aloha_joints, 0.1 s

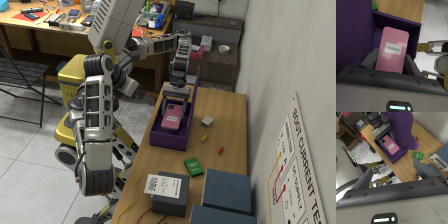R joints 90 58 -14 134 -48 103 31, 222 -170 318, 31 56 -77, 88 -47 2, 110. L joints 87 47 -82 132 -86 63 -3, 313 28 91, 1 -54 -84, -100 -2 0, 71. Torso joints 292. Base. Camera 458 -879 878, -14 75 -65, 97 22 5
[1.510, 0.815, -1.424, 2.310, -1.502, 1.101, -0.058, 0.65, 1.576, 1.019, -0.252, 2.341, -0.839, 1.792, 0.538, 1.00, 0.292, 0.000, 0.000, 0.000]

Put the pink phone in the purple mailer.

[1.434, 0.822, -1.478, 2.317, -1.610, 1.054, -0.066, 0.50, 1.575, 1.019, -0.252, 2.341, -0.838, 1.791, 0.539, 1.00, 0.292, 0.000, 0.000, 0.000]
